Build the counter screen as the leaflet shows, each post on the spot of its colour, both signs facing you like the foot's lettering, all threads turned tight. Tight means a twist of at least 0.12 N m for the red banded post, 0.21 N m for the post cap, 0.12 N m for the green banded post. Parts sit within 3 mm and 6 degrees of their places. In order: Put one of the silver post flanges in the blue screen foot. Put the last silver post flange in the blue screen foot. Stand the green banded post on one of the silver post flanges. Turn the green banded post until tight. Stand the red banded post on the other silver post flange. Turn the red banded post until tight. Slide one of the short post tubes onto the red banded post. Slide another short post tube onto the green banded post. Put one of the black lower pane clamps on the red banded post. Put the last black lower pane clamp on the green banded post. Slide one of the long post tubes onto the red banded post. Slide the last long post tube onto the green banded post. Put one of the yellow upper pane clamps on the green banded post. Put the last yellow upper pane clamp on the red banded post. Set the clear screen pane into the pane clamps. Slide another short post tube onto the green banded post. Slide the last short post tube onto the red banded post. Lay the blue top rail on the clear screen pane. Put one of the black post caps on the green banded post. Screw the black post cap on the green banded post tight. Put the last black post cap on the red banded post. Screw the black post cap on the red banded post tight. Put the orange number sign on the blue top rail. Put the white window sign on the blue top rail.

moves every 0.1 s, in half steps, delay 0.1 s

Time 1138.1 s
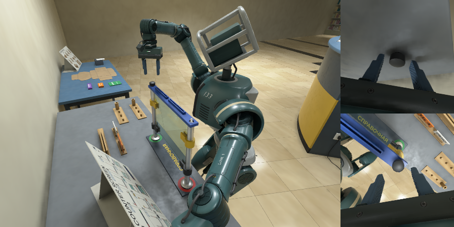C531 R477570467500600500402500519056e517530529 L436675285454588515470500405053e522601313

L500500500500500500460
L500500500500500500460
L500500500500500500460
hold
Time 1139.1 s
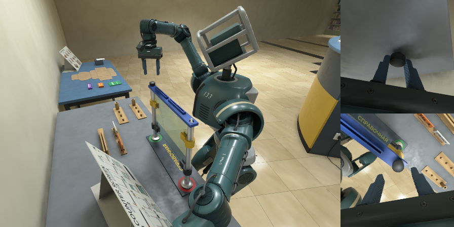C531 R477570467500600500402500519056e517530529 L436671285454588514470500405031e523600312

L501438502500502500500e517464488
L503422507500506500500e522458486
L508404514500512500500e529456487
L515396519502514499500e531460486
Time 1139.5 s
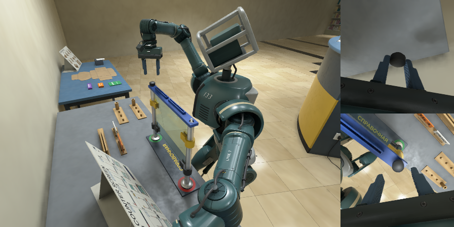C531 R477570467500600500402500519056e517530529 L436656286455588515467500406031e527592309

L517396523502514499500e534462489
L519398527500516500500e533468490
L520400530500516500500e532470492
L525402535502516499500e528472494
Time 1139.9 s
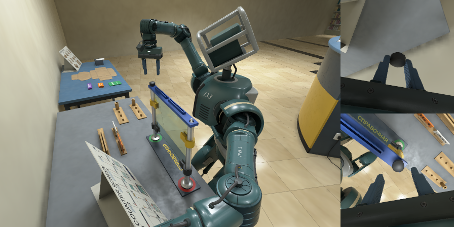C531 R477570467500600500402500519056e517530529 L440634291456588520457499410031e534584306

L528404542502518499500
L532408547500518500500
L536412550500518500500
L540416554502520499500
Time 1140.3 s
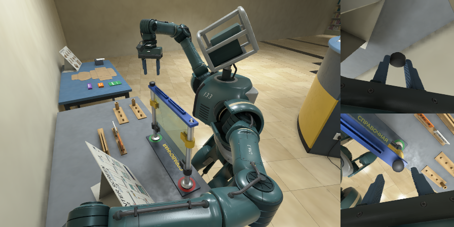C531 R477570467500600500402500519056e517530529 L447613300459588525446499416031e540579304

L543422562502522499500
L548428566502522499500
L549432570502520499500
L554438575502522499500
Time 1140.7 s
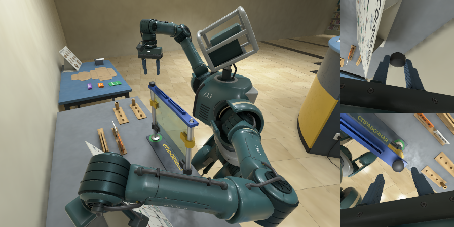C531 R477570467500600500402500519056e517530529 L457597313463588532434500425031e545577303

L555444578500522500500e519492498
L558452579502522499500e517490499
L560458583501522497500
L561464586501524497500
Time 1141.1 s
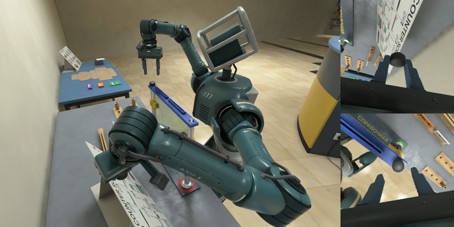C531 R477570467500600500402500519056e517530529 L469586329469588537424499436031e550576303

L563468586502524499500
L564472587502524499500
L564476587502524499500
L565480589502524499500
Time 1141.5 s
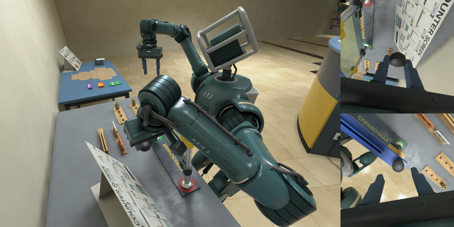C531 R477570467500600500402500519056e517530529 L482579347475588541414499449031e552575303

L566482588502524499500
L567484590502524499500
L565486591504526498500e496476506
L565488591503526497500
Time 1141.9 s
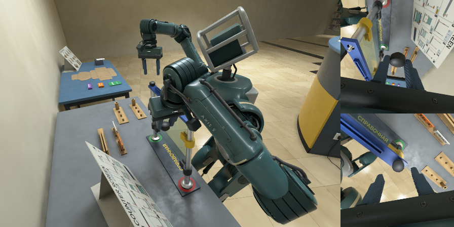C531 R477570467500600500402500519056e517530529 L496576366482588544407499465031e552574303

L562488584501524497500
L539492552502516499500
L515498519
L502500504
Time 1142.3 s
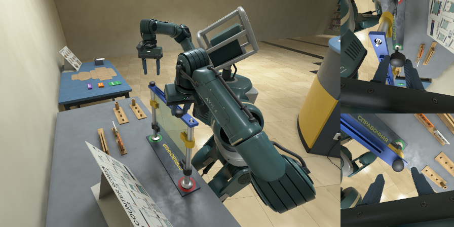C531 R477570467500600500402500519056e517530529 L507574379489588546403499478031e550568305

R500500500
L503500503
L520504511
L541506517
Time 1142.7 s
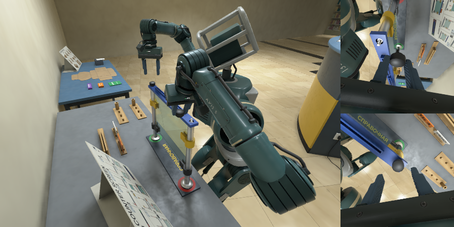C531 R477570467500600500402500519056e517530529 L508574380489588547402500478031e550568304

L551508521
L549510522
L531512515501502497500
L511512506
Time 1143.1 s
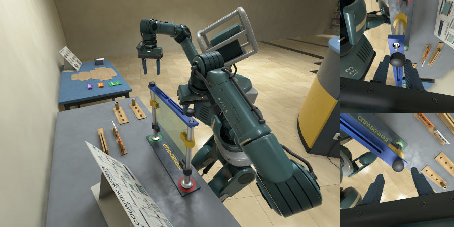C531 R477570467500600500402500519056e517530529 L517576384489588547402500478031e553570304

L503514501
L500514500
L500514500
L500514500
